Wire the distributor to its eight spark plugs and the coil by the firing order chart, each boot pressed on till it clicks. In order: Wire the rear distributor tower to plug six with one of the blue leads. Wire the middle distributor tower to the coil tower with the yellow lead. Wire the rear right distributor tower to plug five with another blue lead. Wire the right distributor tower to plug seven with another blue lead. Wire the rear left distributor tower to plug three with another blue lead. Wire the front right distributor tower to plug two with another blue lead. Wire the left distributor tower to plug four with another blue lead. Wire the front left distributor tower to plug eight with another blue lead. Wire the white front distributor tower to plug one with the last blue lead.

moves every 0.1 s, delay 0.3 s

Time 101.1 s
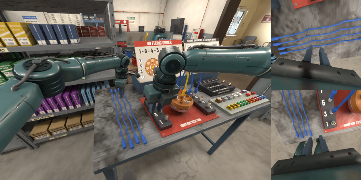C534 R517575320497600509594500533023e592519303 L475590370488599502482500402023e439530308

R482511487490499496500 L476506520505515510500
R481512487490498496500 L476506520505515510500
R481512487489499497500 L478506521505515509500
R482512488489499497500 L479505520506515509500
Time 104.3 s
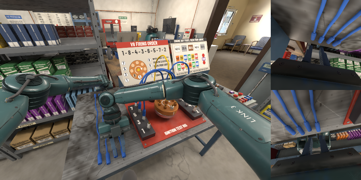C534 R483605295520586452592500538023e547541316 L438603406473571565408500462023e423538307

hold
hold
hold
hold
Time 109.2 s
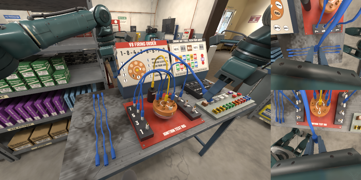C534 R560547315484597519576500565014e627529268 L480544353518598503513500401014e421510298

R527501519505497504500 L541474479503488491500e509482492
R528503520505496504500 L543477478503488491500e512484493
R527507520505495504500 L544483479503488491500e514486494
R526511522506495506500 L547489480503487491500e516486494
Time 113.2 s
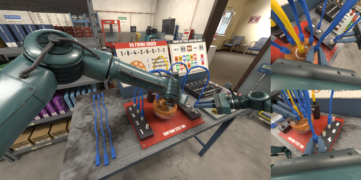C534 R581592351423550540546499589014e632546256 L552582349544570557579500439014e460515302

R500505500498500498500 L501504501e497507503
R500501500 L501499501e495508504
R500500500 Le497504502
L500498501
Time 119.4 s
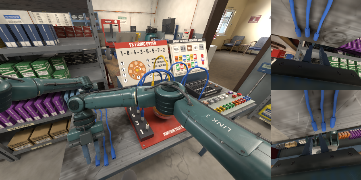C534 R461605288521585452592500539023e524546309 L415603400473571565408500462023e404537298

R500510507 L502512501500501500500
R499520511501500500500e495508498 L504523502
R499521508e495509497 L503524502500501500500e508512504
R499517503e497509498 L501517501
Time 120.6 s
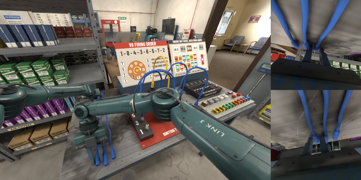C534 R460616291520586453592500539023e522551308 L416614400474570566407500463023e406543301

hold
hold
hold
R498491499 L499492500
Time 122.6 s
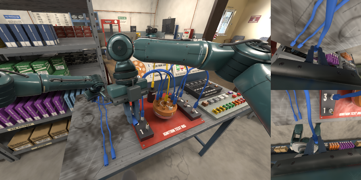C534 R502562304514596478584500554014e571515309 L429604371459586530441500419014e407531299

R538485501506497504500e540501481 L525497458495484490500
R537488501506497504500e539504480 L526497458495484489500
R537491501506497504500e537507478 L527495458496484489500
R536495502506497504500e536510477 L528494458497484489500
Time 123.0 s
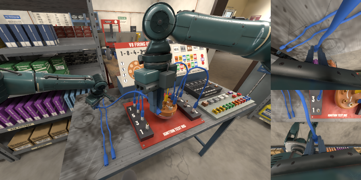C534 R517554305509599487581500558014e586512303 L438603356464592516460501408014e405529298

R535497502505498504500 L529494460498485489500
R535500504505498504500 L530494462498485489500
R536503505506498504500 L532494463499485489500
R537505507505498503500 L532493466500485489500
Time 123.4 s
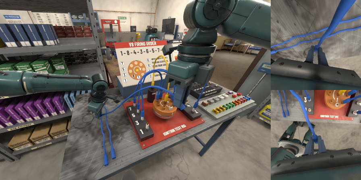C534 R535550306502600497578500563014e607516290 L452601335479598504486501401014e400528295

R536507510505498503500 L531492469500485488500e497497497
R536509514505498504500 L532492473500484489500e502495500
R537510517505498503500 L532492478501484490500
R538512522505498503500 L533491482502484490500
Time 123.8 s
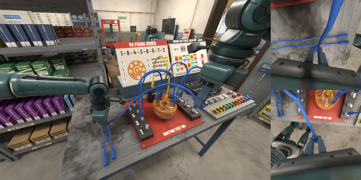C534 R552551309496600505576500565014e621526278 L466598319495600500510501400014e398528294

R537514524504498503500 L531491486503484490500
R535515526504498503500 L531490491503484491500
R534515528505497504500 L531490495504484492500
R532516530506496504500 L531489499504483492500e518490507
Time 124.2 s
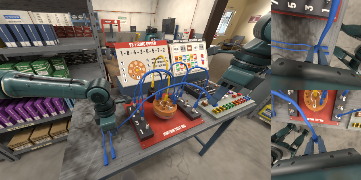C534 R568556317489599511573500568014e628534267 L480594310510599504534500406014e401526295

R529516530506496504500 L529489503504483492500
R526515530506495505500 L527489506505484493500
R523515530506494506500 L527489509506484493500
R519514529507494507500 L526488512506483493500
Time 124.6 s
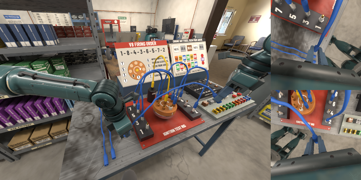C534 R583563330483597517570500572014e630538261 L493589308520597514557500418014e409523299

R515514528507493507500 L525488513506483494500
R510513525507492508500 L523487515507483495500
R506511523507491509500 L522487517507483495500e526487502
R503510521507490510500 L522486518507484495500
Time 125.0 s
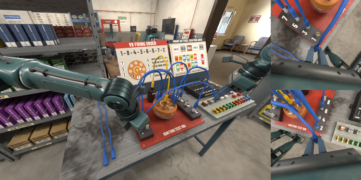C534 R591569342473594522563500577014e631540261 L504585312524593526574500432014e416520301

R500509519508489511500 L521486518508484496500
R497508516508489512500 L519486519508484496500
R494508514507489512500 L519487520509484496500
R491507512506489513500 L517488520509484497500
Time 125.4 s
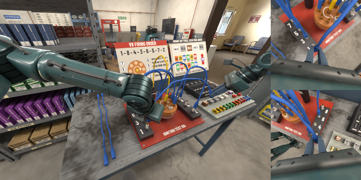C534 R594575352456586526551501586014e630542264 L514579319522588542588500453014e428515302

R488507511505488513500 L516489521508485498500
R485507509505488513500 L515492524508486499500
R481508508504489513500e491506519 L514497527508486499500
R477511508503490512500e489508520 L512503530508488499500e529504498
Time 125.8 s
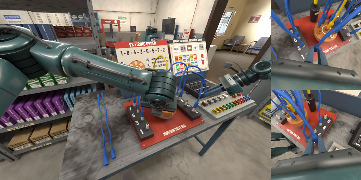C534 R591579359433571523533500594014e627546271 L523573329512580559598500480014e445511302

R474512507503491510500 L509509532506490500500e526507499
R477512505501494506500 L505513528504494500500
R483509503500497503500 L502515520502497500500
R491504501 L500509510
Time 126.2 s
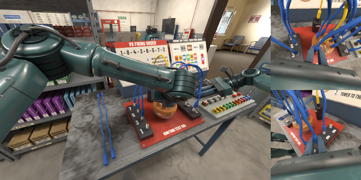C534 R581583362418555514517500599014e622550280 L529572342500572569600500500014e458514301

L500503503
R500500500
hold
R500501500 L500501500
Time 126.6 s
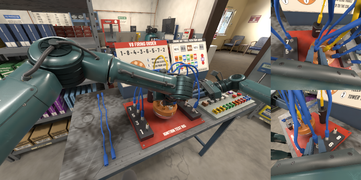C534 R575586363415551511513500599014e620552282 L530577349496571571600500505014e460517302

R499506499 L500504499
R499510499 L499508499
R499509499 L499508500
R499507500 L500507500
R500508500 L500508500
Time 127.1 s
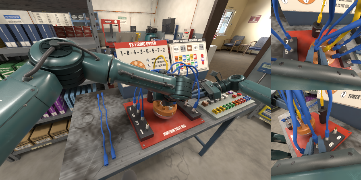C534 R575588363415551511513500599014e620552282 L530578349497571571600500505014e460518302

R501510500 L500510500
R500514501 L500513501
R500516501 L500515501
R500515501 L500514501498501500500
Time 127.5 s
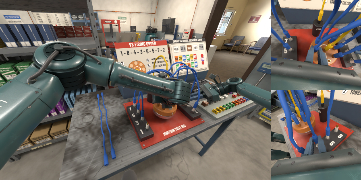C534 R575591363415551511513500599014e620553282 L530581349497571571600500505014e460519303

R500511501499500498500 L500510501
R500505501 L500505501
R500501501 L500500501
R500500501 L500499501
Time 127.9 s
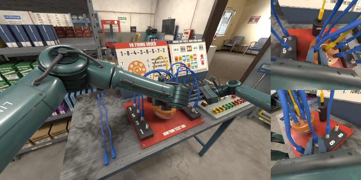C534 R575593364414550512513499599014e620555283 L530583350497569572600499504014e461521304

hold
hold
R500500501500500500510 L500499501500500500510
R500500501500500500509 L500499501500500500509
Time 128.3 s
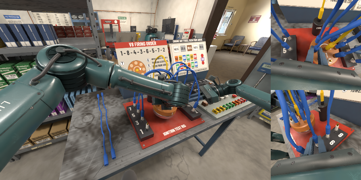C534 R575593363415551511513500599014e620554282 L530583349497571570600500504014e460521304

hold
hold
R505496499 L500495495e501494498
R514491498 L500487486e500488496
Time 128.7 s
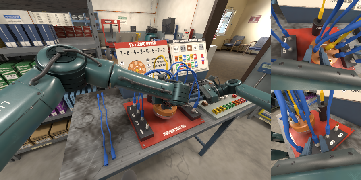C534 R575593363415551511513500599023e620554282 L530583349497571570600500504023e460521303

R524486496 L501477477e499482494
R531482494 L501469469
R533478491500501498500 L497469466499501500500
R530475486499502493500 L491476466495505500500
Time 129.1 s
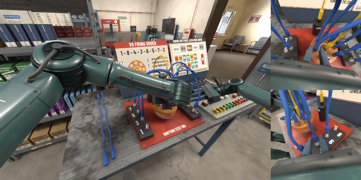C534 R578591363415551511513500599023e620554281 L530580346497571570600500504023e460518302

R522475480498503488500 L483486471492509500500
R511477477497504485500 L477497477490512501500
R502481476497504484500 L475505483488514502500
R498483477496504484500 L474508486487514502500e458506503
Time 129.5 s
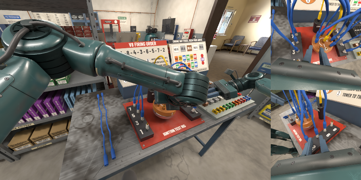C534 R593580358419557513515500599023e625547274 L527567330502574567600500498023e451509300

R495485478496504485500 L473510489488514502500e460508501
R492486478496504486500 L474511492489515503500
R490487478496505486500 L475511494489515504500
R489488479495505487500 L475511495490515504500
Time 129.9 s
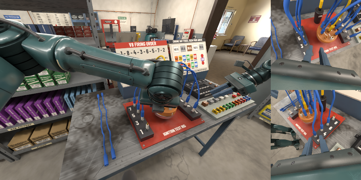C534 R594572348437576514522500598023e630543264 L516568323512585552597500478023e433511301

R487490481495505488500 L475511497491515505500
R485490482496504489500 L476511500491515505500
R483491482496504490500e499493501 L477511502492515505500
R481493483496505491500 L477510504493515506500
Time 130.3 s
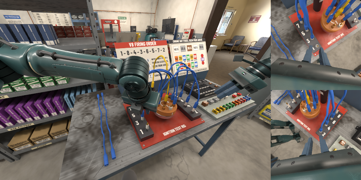C534 R590566338456589514529500596023e631541260 L505573320518592534589500455023e419517301

R479494484496506492500 L477510506493516506500
R477495486496506494500 L478509508494517506500
R474496487497505495500 L479509511495517506500
R473498487497505495500 L480509513496516506500
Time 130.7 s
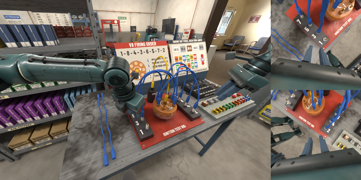C534 R582562330472595512537499593023e630539262 L495578321516597519576500435023e410523299

R471499488497506496500 L479509514496517506500
R470501489497506496500e493492516 L479508516496517506500
R469503489497506496500e491490518 L480508518497517506500
R468504490497506497500e489490520 L480508519498517506500
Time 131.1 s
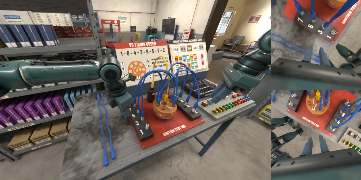C534 R571561324481598510545499589023e628537268 L485582326511599507557500418023e407528299

R468505490497506497500 L480509519498517507500
R467506489497506496500 L479510520498517507500e504500502
R467508488496505495500 L478509520499517507500
R468509488495505495500 L477509520500516508500
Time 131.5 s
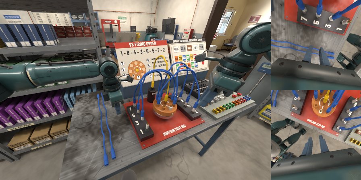C534 R557561319488599508553499585023e623531277 L476585334503600500533499406023e407530300

R468510488494506495500 L477510520500516509500
R469511488494506494500 L477509520500516509500
R469512487494506494500 L476509520501516508500
R469512487494506494500 L476509520501516508500
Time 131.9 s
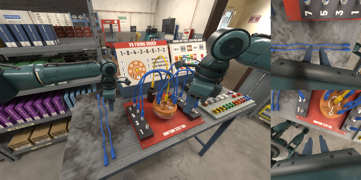C534 R542565314497600503561499580023e612527290 L466590343491600499508500400023e409531301

R469512487494505494500 L477508521502516509500
R469512488493505494500 L478507521503516509500
R468513488493506494500e461495520 L478506522503516509500
R468513488493506494500 L478505523503516509500
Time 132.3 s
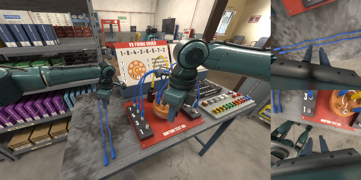C534 R530570308506600495567500574023e601525299 L456593351480598502486500401023e410532301

R469513488493506494500 L480505523504516509500e500497499
R469514488493506495500 L481504523505516508500
R468514489494507495500 L481502524505516508500
R467514490494507496500 L481501525505516508500
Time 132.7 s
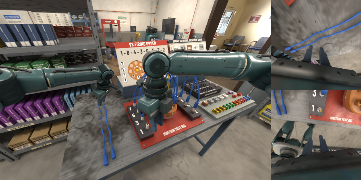C534 R516575303515598484573500568023e584523308 L446596361469594512462500407023e411533302

R467514490494507496500 L482500527506516507500
R467514490494507497500 L484499528506516506500
R467514491495507497500 L484498528506516506500
R467515491495507497500 L485497529507516506500
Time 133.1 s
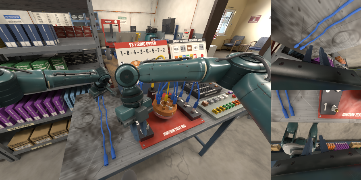C534 R500582297522593471581499559023e562528314 L437597373462587530438500421023e409533301

R467516492495507498500e467510499 L487498529507516505500
R466519492495508498500 L487499530508516505500e495501497
R467522493496508499500 L487503528508516504500
R470526494497507499500 L490507526507515503500
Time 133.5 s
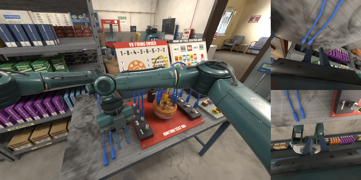C534 R485589292523589461587499550023e546533315 L430597386464580547421500439023e407534300

R477527496498505499500 L493513520505511502500
R487525497499503500500 L496517512503506501500
R495517499 L499514505502502501500
R498508500 L500507502
